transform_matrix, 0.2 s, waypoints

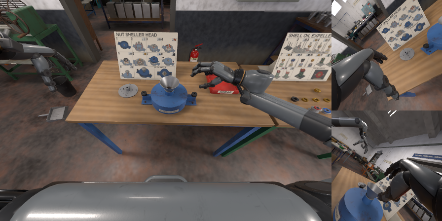R 527 -146 228, 29 70 -66, 26 60 75, 57, tips 17 9 124, 27 82 125, 6 82 125, -13 40 67. L 456 377 296, 0 0 -100, -100 0 0, 96, tips 17 13 122, 29 -106 123, 6 -107 125, -13 -40 66. Base. Head 0 54. Camera 123 0 551, 58 0 -81, 0 -100 0
right matrix: -0.921 0.262 0.287 0.527 0.388 0.602 0.698 -0.146 0.010 0.755 -0.656 0.228; gripper: 0.057; thumb: 0.017 0.009 0.124; index: 0.027 0.082 0.125; middle: 0.006 0.082 0.125; ring: -0.013 0.040 0.067
left matrix: 0.000 -1.000 0.000 0.456 -1.000 0.000 0.001 0.377 -0.001 0.000 -1.000 0.296; gripper: 0.096; thumb: 0.017 0.013 0.122; index: 0.029 -0.106 0.123; middle: 0.006 -0.107 0.125; ring: -0.013 -0.040 0.066
base: 0.000 0.000 0.000
head: 0.001 0.948

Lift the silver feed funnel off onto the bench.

right matrix: -0.922 0.258 0.288 0.570 0.387 0.603 0.698 -0.092 0.006 0.755 -0.656 0.176; gripper: 0.038; thumb: 0.017 0.017 0.123; index: 0.026 0.072 0.124; middle: 0.006 0.073 0.124; ring: -0.013 0.040 0.068
left matrix: 0.000 -1.000 0.000 0.456 -1.000 0.000 0.000 0.377 0.000 0.000 -1.000 0.296
head: 0.003 0.947
